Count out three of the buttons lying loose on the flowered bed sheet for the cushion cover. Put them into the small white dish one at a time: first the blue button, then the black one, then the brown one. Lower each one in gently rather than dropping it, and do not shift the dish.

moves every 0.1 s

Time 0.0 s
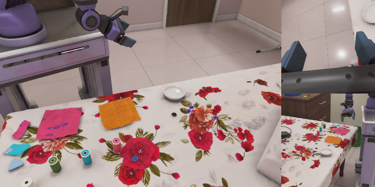C540 R488590455573553543528533410094e446459435

R499499501500500500460
R500501496500500500460
R501503488500500500460
R502507475499502501471
R503511463499504503500
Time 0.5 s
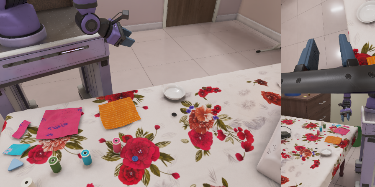C540 R489592447573554541526533409040e446460432

R504514455498506505500
R504515452497509506500
R505515451496512508500
R505516450496513510500
R505515451496513510500
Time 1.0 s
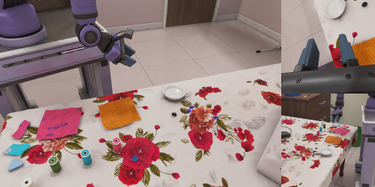C540 R492601420571567524504530405040e446464422

R505515451495514509500
R505515451495514509500e506508495
R505515451496514510500e507510494
R505515450496513510500
R504516450495513510500
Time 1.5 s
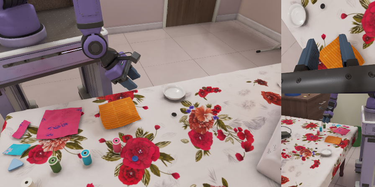C540 R494610392560580502475521405040e449469417

R504516451495514510500
R505515451495514510500
R505517451496513509500
R504521451496514509500
R504525456496512509500
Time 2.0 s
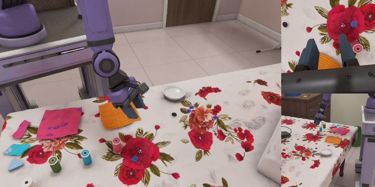C540 R496621365543589482449507414040e453479410

R504529459496511508500
R503533465497508505500
R502536472498505503500
R501531480
R501524488
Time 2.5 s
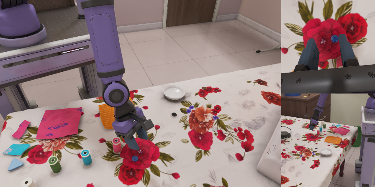C540 R497638349534591475440500420040e458497400

R500513495
R500504499
hold
hold
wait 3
R499497501
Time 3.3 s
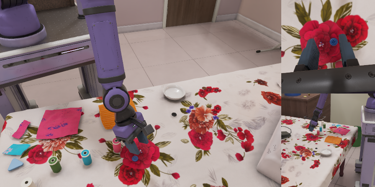C540 R498641348534591475441500420040e460500399

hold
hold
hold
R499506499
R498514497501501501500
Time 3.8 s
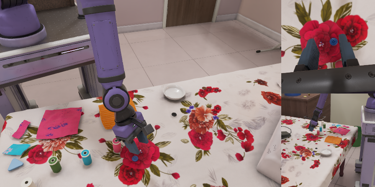C540 R497641348534591475441500420040e460501399

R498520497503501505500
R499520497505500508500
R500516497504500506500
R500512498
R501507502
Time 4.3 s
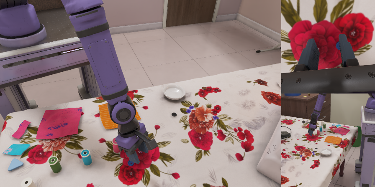C540 R497651347526595480440500420040e452509385

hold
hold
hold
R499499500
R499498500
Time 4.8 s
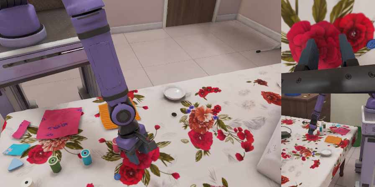C540 R497652347526595480440500420040e452509385

R497494497
R493489494500501499500
R487489487499505498500
R484492482497510498500
R483496481497514497500
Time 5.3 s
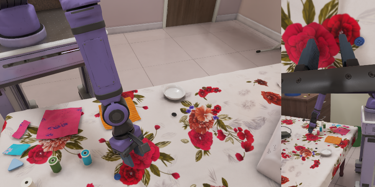C540 R492648341526594477434500425040e452506386

R482498480496515496500
R481501480496513497500
R483504481497511497500
R487508485498507498500
R492510492
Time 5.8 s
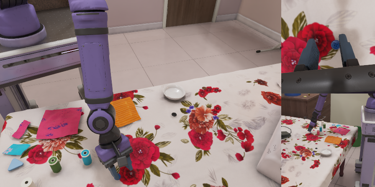C540 R483650331525591466419500441040e459511393

R497506497
hold
R499499501
hold
hold
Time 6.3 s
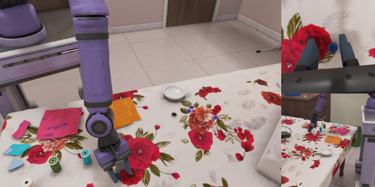C540 R483652330525591466419500441040e460513392

hold
R499503500
R498507499
R498509498
R498508498
R498506499
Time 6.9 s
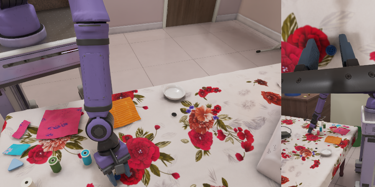C540 R482656329525591466419500441040e460517391

R499503500
R500501500
R500501500
R500501500500500500479
hold
hold
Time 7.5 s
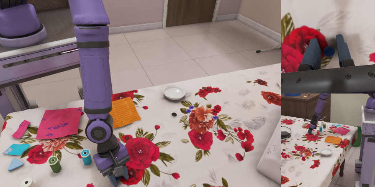C540 R481657329524591466419499441022e460518391

hold
hold
hold
R502491503
R503481505
R507470512500499500500
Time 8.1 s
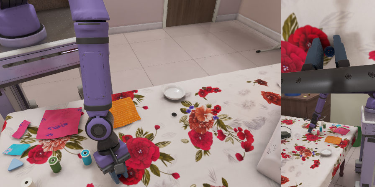C540 R482653330525591466419500441022e460514392

R512466523500497500500
R518471534500495500500
R522481543500493500500
R525491547500490500500
R526496548500488500500
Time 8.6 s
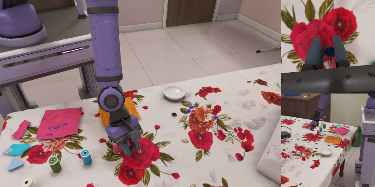C540 R493641348529591469426500432022e465502407

R526499549500488500500
R525499548500488500500
R526499550500488500500
R525499549500488500500
R525499548500488500500
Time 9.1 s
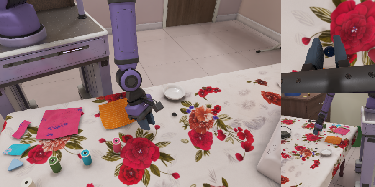C540 R507641374535591476444500417022e474501427

R525499548500488499500
R525498549500487499500
R525499548500488500500
R525499548500488500500
R524499548500488500500
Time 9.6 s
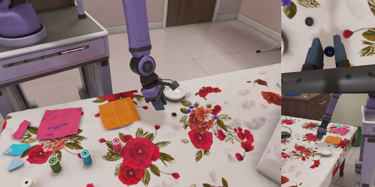C540 R522641400539591484464500407022e478501443

R525498550500488500500
R525498549500488500500
R525500550501489499500
R523502547501492499500
R522506544500494500500
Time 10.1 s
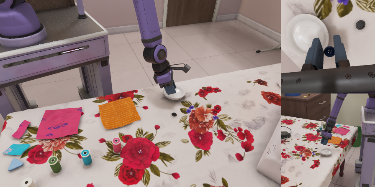C540 R536642426542590493483500401022e479502454

R520511539
R513515526500499500500
R506514514
R501508504
hold
